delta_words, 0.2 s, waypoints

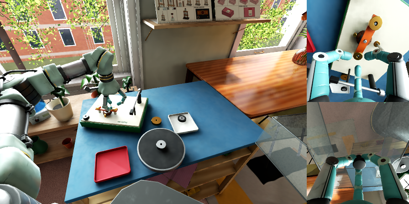R 455 230 119, 0 100 0, -91 0 41, 15, tips 0 -13 144, 14 10 144, -13 10 145. L -200 432 517, 0 100 0, -72 0 69, 34, tips 0 25 132, 22 -12 133, -22 -12 133. Base. Head 24 38. Camera 532, 0 62 79, 100 0 0

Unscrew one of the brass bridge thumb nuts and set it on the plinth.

R up 2 open 26t503528480i453476437m546478448 L right 1 near 1 open 1i500500500m500500500 B500500500
